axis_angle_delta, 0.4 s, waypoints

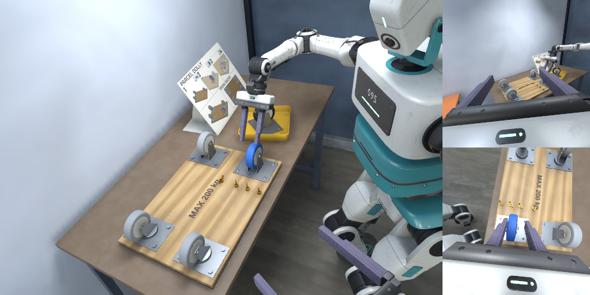R 453 -231 171, 28 40 -87, 82 -57 0, 48. L 460 406 427, 46 -89 -7, -89 -46 3, 128. Base. Camera 536 686 919, 2 -77 -64, -98 10 -15

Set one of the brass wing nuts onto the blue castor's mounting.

right position: 8.7 3.0 -0.9; rotation: -0.81 0.58 0.00 18.8
left position: 0.1 0.0 0.0; rotation: -0.33 0.94 0.04 0.1
base: 0.0 0.0 0.0
